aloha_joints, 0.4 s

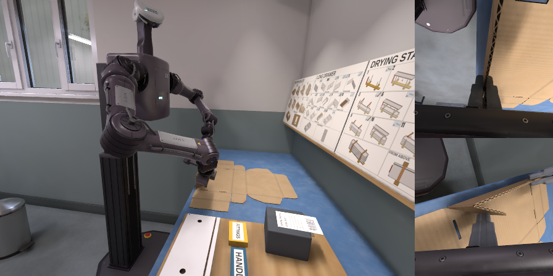R joints 37 48 -71 100 -51 6 130, 349 -39 40, -15 70 -69, 17 71 68, 0. L joints 52 69 -94 121 -37 -4 37, 314 123 56, 1 -57 -82, 100 0 1, 3. Torso joints 777. Base. Camera 497 -876 437, -16 96 -22, 98 17 3
[0.910, 1.203, -1.632, 2.104, -0.647, -0.068, 0.640, 0.02, 0.644, 0.841, -1.235, 1.752, -0.895, 0.107, 2.273, 0.00, 0.777, 0.000, 0.000, 0.000]

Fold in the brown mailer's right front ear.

[0.904, 1.197, -1.636, 2.089, -0.645, -0.054, 0.638, 0.00, 0.650, 0.894, -1.232, 1.847, -0.885, 0.092, 2.316, 0.00, 0.777, 0.000, 0.000, 0.000]
